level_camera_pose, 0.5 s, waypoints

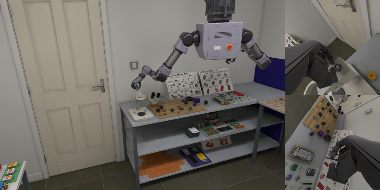R 868 426 2092, 22 91 36, -97 23 3, 4, tips 15 33 108, 22 60 109, 5 44 74, -11 40 66, -27 38 59. L -91 621 1964, 0 100 1, 99 -1 14, 0, tips 16 -35 108, 22 -57 110, 5 -43 73, -11 -40 65, -27 -37 59. Base. Camera 1639, -2 33 94, 100 5 0
R717607773522591536403523503004t500500500i500500500m500500500r500500500l500500500 L477655741500600501599499514000t500500500i500500500m500500500r500500500l500500500 B500500500

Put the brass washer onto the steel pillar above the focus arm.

Rt500499500l500500499 L477652741500600500599500514000t500492500i500504499m500500501r501500501l500500501 B501501500
